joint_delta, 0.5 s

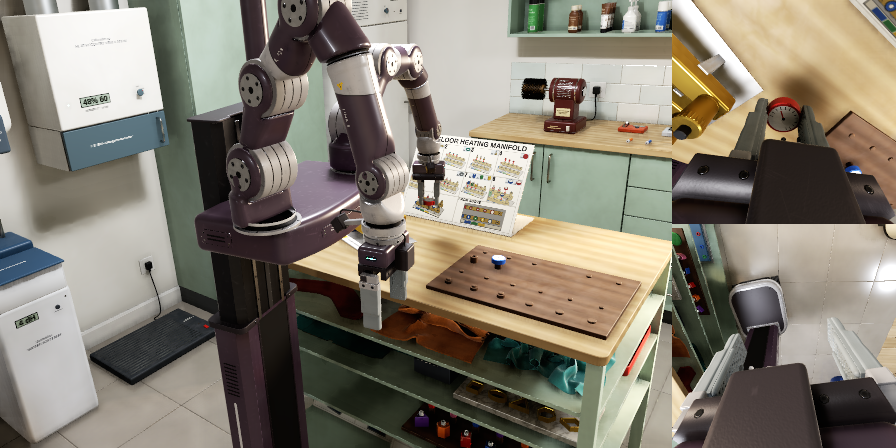R joints 13 19 10 133 0 18 -13, 330 -248 269, 0 0 -100, 0 -100 0, 94. L joints 87 39 44 67 1 30 15, 85 619 134, 1 1 -100, 97 23 1, 36. Torso joints 904. Base. Camera 693 -1024 759, -46 81 -37, 88 48 -6

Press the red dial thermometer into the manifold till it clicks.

R500500500500499500501500 L652483478503487535285464 B500500500
